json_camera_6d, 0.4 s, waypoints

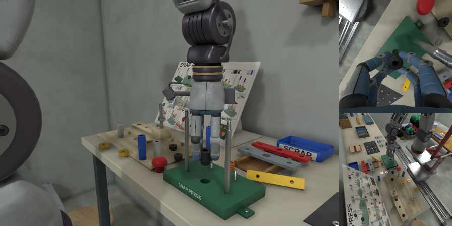R 78 81 507, 2 98 22, 21 -22 95, 13, tips 19 -15 146, 18 14 146, -18 9 145, -18 -11 145. Camera 1104, -2 -97 -22
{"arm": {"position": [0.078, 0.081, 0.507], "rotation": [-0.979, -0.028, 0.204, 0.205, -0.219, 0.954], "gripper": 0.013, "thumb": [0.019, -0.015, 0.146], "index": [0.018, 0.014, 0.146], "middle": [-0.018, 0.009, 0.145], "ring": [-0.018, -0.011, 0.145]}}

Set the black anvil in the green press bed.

{"arm": {"position": [0.078, 0.107, 0.513], "rotation": [-0.978, -0.025, 0.205, 0.206, -0.221, 0.953], "gripper": 0.000, "thumb": [0.018, 0.000, 0.139], "index": [0.019, -0.010, 0.134], "middle": [-0.018, -0.009, 0.136], "ring": [-0.017, 0.009, 0.136]}}
